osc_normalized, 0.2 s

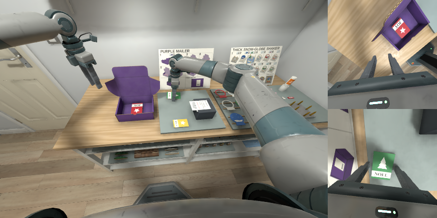R 750 -141 829, 0 0 -100, -99 15 0, 96. L 645 304 1036, 0 0 -100, -62 -79 0, 44. Base. Head -6 49. Camera 134 -7 1387, 65 -6 -76, -10 -100 0

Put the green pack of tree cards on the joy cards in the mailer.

[0.001, 0.003, 0.002, -0.001, 0.002, 0.007, -0.10, 0.000, 0.000, 0.000, 0.000, 0.000, 0.000, 0.31, 0.000, 0.000, 0.000, 0.000, 0.000]
